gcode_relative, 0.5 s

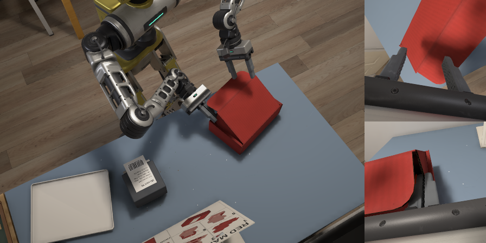R 452 -86 98, 96 -5 -27, -6 -100 -2, 2. L 452 68 197, 55 -12 -82, -82 -25 -51, 62. Base. Camera 792 -608 1235, -33 34 -88, 76 65 -4

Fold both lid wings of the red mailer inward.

T1 G91 G1 X0.0 Y0.0 Z0.0 A0.0 B0.0 C0.0 S0.3
T2 G91 G1 X-5.5 Y-33.8 Z-20.2 A11.8 B7.8 C-10.6 S69.9
